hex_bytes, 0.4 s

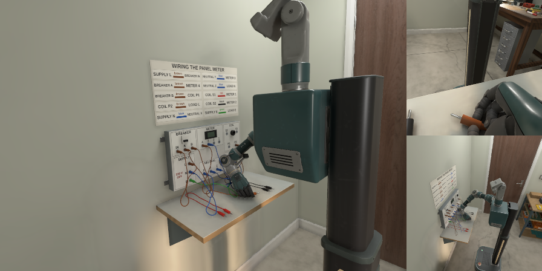R 224 478 999, 50 87 1, 3 0 -100, 0, tips 18 36 105, 19 57 107, 6 44 68, -9 40 60, -21 40 55. Base. Camera 474, -1 15 99, 100 6 0

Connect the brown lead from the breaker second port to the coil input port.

84C80A78D800800800FFF81085C7CD8117BC7C88008017DB80180C7EC7FD8127DE800800800
